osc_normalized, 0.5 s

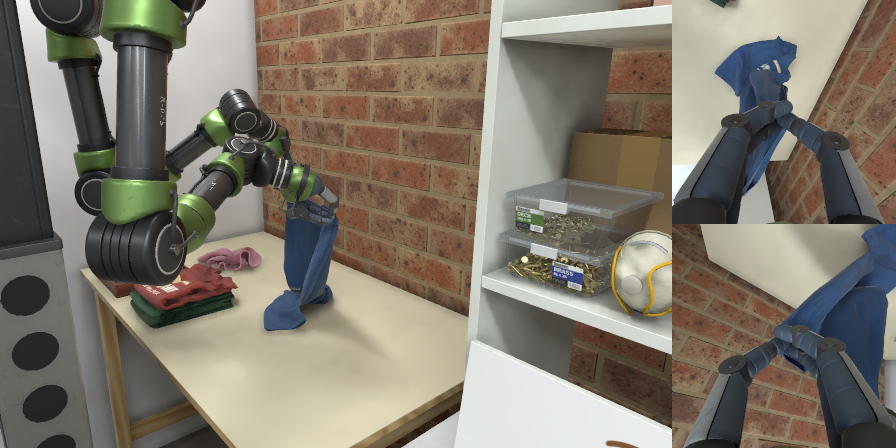R 460 -119 307, 69 6 -72, -45 82 -36, 0, tips 0 -2 144, 12 -2 144, -12 6 148. L 481 76 342, 32 7 -94, 91 25 33, 0, tips 0 1 143, 12 0 144, -12 -6 146. Base. Camera -195 -948 587, 61 75 -27, 77 -63 0

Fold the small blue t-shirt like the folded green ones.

[-0.090, -0.285, 0.121, -0.283, 0.309, 0.342, 1.00, 0.000, 0.000, 0.000, 0.000, 0.000, 0.000, 0.000, 0.000, 0.000, -0.133, -0.010, 0.026, -0.033, 0.048, -0.071, 1.00, 0.000, 0.000, 0.000, 0.000, 0.000, 0.000, 0.000, 0.000, 0.000, 0.000, 0.000, 0.000]
